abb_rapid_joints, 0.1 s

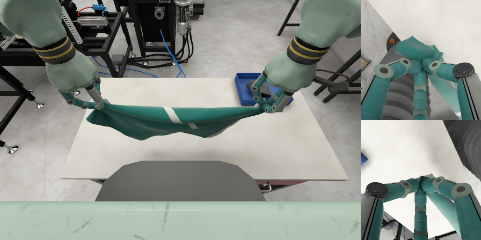R joints 98 54 -77 131 -118 126 99, 360 -233 1174, 0 0 -100, -43 90 0, 5, tips 0 -12 144, 9 5 143, -8 4 142. L joints 102 54 -83 131 -115 122 32, 359 231 1174, -1 0 -100, 100 -8 -1, 1, tips 0 11 144, 6 -4 143, -4 -5 142. Torso joints 485. Base. Head 0 57. Camera 96 0 1506, 54 0 -84, 0 -100 0
T_ROB_R: MoveAbsJ [98.1,53.9,-77.4,131.0,-118.3,126.0,99.1], vmax, fine, tool0;
T_ROB_R: g_MoveTo 5.2;
T_ROB_R: Set_thumb [0.0,-12.3,143.9];
T_ROB_R: Set_index [9.1,5.0,142.6];
T_ROB_R: Set_middle [-8.1,4.2,141.8];
T_ROB_L: MoveAbsJ [102.2,53.8,-82.6,130.9,-114.9,121.6,32.3], vmax, fine, tool0;
T_ROB_L: g_MoveTo 0.5;
T_ROB_L: Set_thumb [0.0,11.0,144.1];
T_ROB_L: Set_index [6.1,-4.1,142.9];
T_ROB_L: Set_middle [-4.4,-4.7,142.4];
Set_torso [484.7];
Set_base [0.0,0.0,0.0];
Set_head [0.0,57.3];

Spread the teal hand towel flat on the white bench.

T_ROB_R: g_MoveTo 11.1;
T_ROB_R: Set_thumb [0.0,7.6,131.7];
T_ROB_R: Set_index [-14.6,-8.0,124.4];
T_ROB_R: Set_middle [14.9,-8.7,124.6];
T_ROB_L: g_MoveTo 15.9;
T_ROB_L: Set_thumb [0.0,-9.1,131.4];
T_ROB_L: Set_index [-16.4,9.7,123.5];
T_ROB_L: Set_middle [17.0,10.0,123.3];
Set_base [0.0,0.2,0.0];
